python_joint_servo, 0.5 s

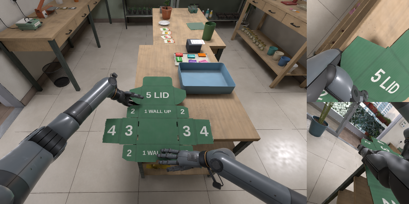R joints -6 57 -42 120 76 -33 -54, 340 -116 736, 7 24 -97, 24 94 25, 26, tips 58 103 74, 33 139 101, 6 153 102, -22 142 99. L joints 43 27 -34 57 87 -62 86, 674 72 840, -4 -99 -17, -33 -14 93, 42, tips 17 -20 123, 26 -77 124, 6 -79 124, -15 -79 121. Torso joints 686. Base. Head 0 49. Camera 128 0 1438, 66 0 -75, 0 -100 0
right.servo_j([-0.109, 0.987, -0.730, 2.097, 1.324, -0.579, -0.946])
right.gripper.move(0.026)
right.move_thumb(0.058, 0.103, 0.074)
right.move_index(0.033, 0.139, 0.101)
right.move_middle(0.006, 0.153, 0.102)
right.move_ring(-0.022, 0.142, 0.099)
left.servo_j([0.744, 0.467, -0.594, 1.001, 1.515, -1.082, 1.496])
left.gripper.move(0.042)
left.move_thumb(0.017, -0.020, 0.123)
left.move_index(0.026, -0.077, 0.124)
left.move_middle(0.006, -0.079, 0.124)
left.move_ring(-0.015, -0.079, 0.121)
torso.move(0.686)
base.move(0.000, 0.000, 0.000)
head.move(0.000, 0.850)

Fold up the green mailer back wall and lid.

right.servo_j([-0.138, 0.930, -0.699, 2.149, 1.115, -0.574, -0.674])
right.gripper.move(0.025)
right.move_thumb(0.058, 0.104, 0.074)
right.move_index(0.033, 0.141, 0.098)
right.move_ring(-0.022, 0.145, 0.096)
left.servo_j([0.754, 0.459, -0.593, 0.977, 1.519, -1.088, 1.488])
left.gripper.move(0.046)
left.move_thumb(0.017, -0.015, 0.124)
left.move_index(0.027, -0.078, 0.125)
left.move_middle(0.006, -0.078, 0.125)
left.move_ring(-0.016, -0.078, 0.121)
